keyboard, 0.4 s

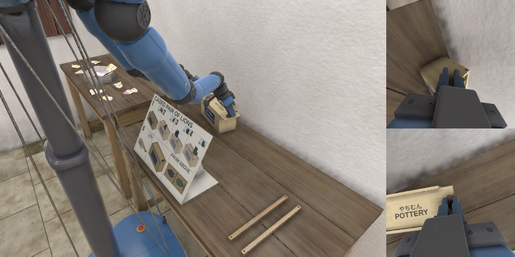R 181 673 1094, 41 90 17, 39 0 -92, 13. L 61 697 1344, 71 71 3, 70 -71 3, 14. Base. Camera 803, -1 57 82, 100 2 0

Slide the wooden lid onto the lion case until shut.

R> a11 r1 w27 x13
